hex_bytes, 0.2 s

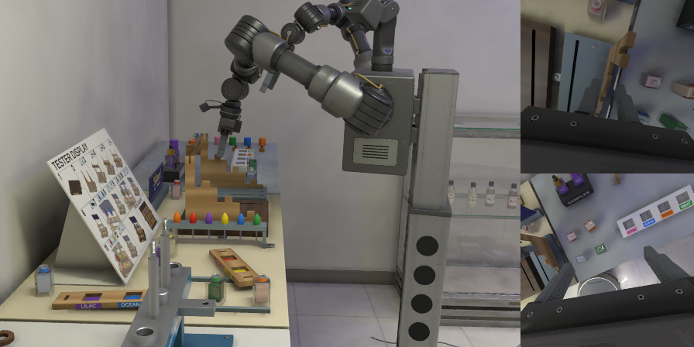R 30 197 2110, -41 91 10, 24 0 97, 110. L -119 384 1851, -21 98 0, 1 0 100, 28. Base. Camera 529, 1 24 97, 100 -2 0

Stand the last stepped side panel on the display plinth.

8008008008008008000007F87F9801800800800BFD800800800
